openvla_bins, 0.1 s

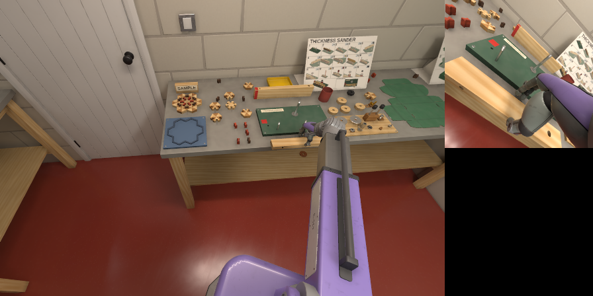R 408 -45 1028, 0 61 79, -9 -79 61, 50, tips 15 16 122, 24 82 123, 6 79 123, -9 31 78, -18 32 70. Base. Camera 829, 0 -60 -80

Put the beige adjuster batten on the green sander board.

128 129 124 144 126 129 128 128 128 128 128 127 128 128 128 128 128 128 128 128 128 128 128 128 128
